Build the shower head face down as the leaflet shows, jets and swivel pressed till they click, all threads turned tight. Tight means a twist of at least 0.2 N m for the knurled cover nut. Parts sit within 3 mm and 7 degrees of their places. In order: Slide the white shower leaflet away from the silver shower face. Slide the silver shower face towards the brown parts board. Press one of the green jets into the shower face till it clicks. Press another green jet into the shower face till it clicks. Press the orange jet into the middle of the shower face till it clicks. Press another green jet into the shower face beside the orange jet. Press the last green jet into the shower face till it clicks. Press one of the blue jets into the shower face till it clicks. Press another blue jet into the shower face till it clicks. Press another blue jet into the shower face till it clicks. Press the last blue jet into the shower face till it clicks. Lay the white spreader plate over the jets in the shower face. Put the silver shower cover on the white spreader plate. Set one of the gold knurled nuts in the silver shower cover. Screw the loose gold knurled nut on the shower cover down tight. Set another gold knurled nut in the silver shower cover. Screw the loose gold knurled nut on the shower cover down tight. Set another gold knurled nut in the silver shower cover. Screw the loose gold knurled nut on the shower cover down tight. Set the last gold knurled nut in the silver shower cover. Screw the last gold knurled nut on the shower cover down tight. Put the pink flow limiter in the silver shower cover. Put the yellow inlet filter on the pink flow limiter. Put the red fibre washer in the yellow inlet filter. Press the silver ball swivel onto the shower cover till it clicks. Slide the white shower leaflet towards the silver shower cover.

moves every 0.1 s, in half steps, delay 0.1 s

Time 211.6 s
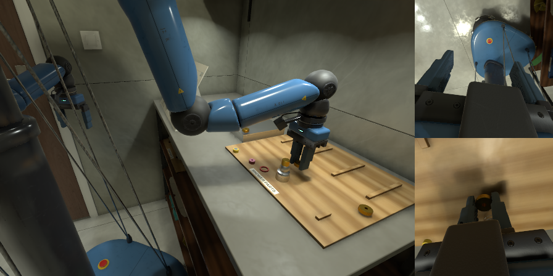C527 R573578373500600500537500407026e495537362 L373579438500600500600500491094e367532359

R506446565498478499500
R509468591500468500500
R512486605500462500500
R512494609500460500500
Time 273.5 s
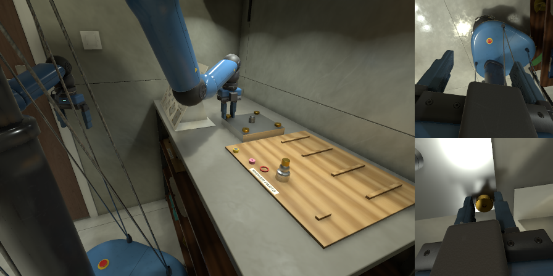C527 R529579466500600500411500454034e491529397 L373579438500600500600500491094e367532359

R498498499500392500500
R500498500500390500500
R500500500500390500500
R500500500500392500500
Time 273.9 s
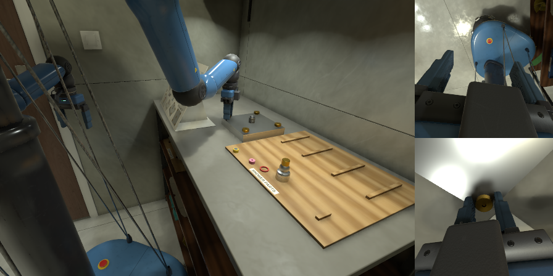C527 R529579466500600500485500401034e491530396 L373579438500600500600500491094e367532359

R500500500500392500500
R500500500500392500500
R500500500498392499500
R500498500498392499500
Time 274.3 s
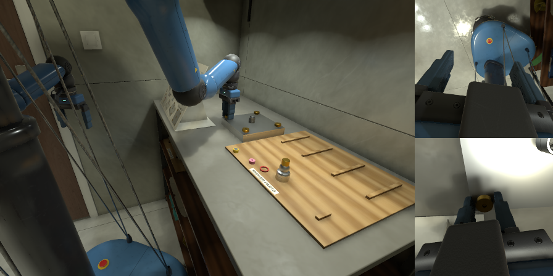C527 R529579466500600500555500416034e491529396 L373579438500600500600500491094e367532359

R500498500500392500500
R500500500500390500500
R501500498500390500500
R500500500500392500500
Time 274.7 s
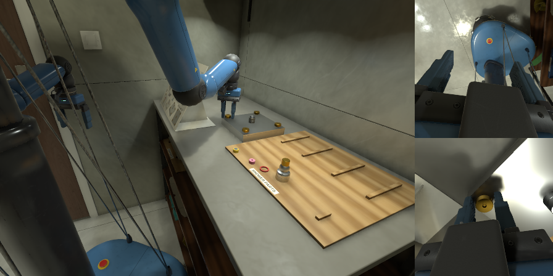C527 R529579466500600500599500484034e491529397 L373579438500600500600500491094e367532359

R500500500500392500500
R498498499500392500500
R500498500500392500500
R500500500500392500500
